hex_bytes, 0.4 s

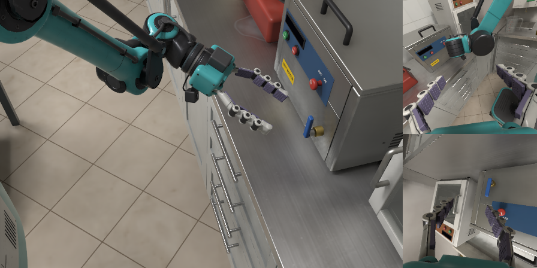R 132 627 579, 84 38 -39, 43 -1 90, 80. L -233 518 718, 76 43 -48, -52 -2 -85, 116. Camera 1704, 0 77 64, 100 0 0

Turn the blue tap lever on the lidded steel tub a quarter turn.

7FE7FD7F07EF8067FA5047FE7FA7FE801800800000
